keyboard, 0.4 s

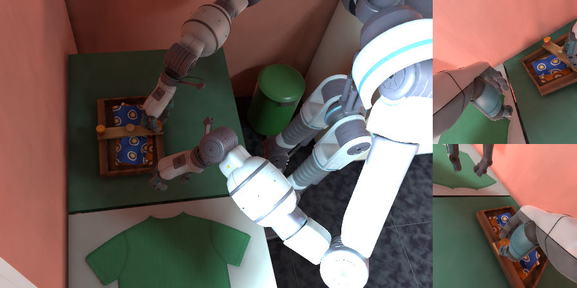R -66 1272 806, 1 100 -1, -70 0 -72, 17, tips 19 38 153, 34 73 154, 9 78 155. L -5 1214 564, 1 100 0, 97 -1 25, 43, tips 21 -27 153, 34 -90 154, 9 -90 154. Base. Camera 1349, 9 86 50, 99 -11 0

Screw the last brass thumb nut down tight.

R> r1 e17 x17 thumb 2 6 -4 index 0 -3 -2 middle 0 -4 -3
